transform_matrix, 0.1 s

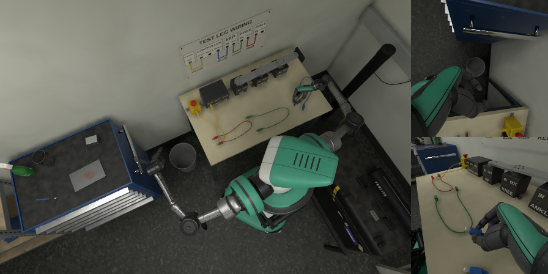R 370 -455 60, -30 56 -77, 85 53 5, 1, tips 16 35 124, 16 58 126, 7 43 65, -10 41 58, -21 40 53. L 518 458 194, 64 -63 -45, 6 -54 84, 13, tips 15 -27 124, 15 -67 125, 6 -43 74, -10 -40 66, -22 -39 60. Base. Camera -3 367 1620, 30 -12 -95, -53 -85 -6
right matrix: -0.434 0.849 -0.303 0.370 0.641 0.527 0.558 -0.455 0.633 0.048 -0.772 0.060; gripper: 0.001; thumb: 0.016 0.035 0.124; index: 0.016 0.058 0.126; middle: 0.007 0.043 0.065; ring: -0.010 0.041 0.058; little: -0.021 0.040 0.053
left matrix: 0.770 0.056 0.636 0.518 0.557 -0.544 -0.627 0.458 0.310 0.837 -0.450 0.194; gripper: 0.013; thumb: 0.015 -0.027 0.124; index: 0.015 -0.067 0.125; middle: 0.006 -0.043 0.074; ring: -0.010 -0.040 0.066; little: -0.022 -0.039 0.060
base: 0.000 0.000 0.000

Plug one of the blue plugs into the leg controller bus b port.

right matrix: -0.270 0.911 -0.311 0.382 0.650 0.411 0.639 -0.434 0.710 -0.030 -0.703 0.061; gripper: 0.000; thumb: 0.018 0.047 0.121; index: 0.018 0.045 0.121; middle: 0.007 0.044 0.063; ring: -0.010 0.041 0.057; little: -0.021 0.041 0.051
left matrix: 0.770 0.057 0.635 0.519 0.557 -0.544 -0.627 0.458 0.310 0.837 -0.451 0.194; index: 0.015 -0.066 0.125; middle: 0.006 -0.044 0.074; little: -0.021 -0.039 0.060
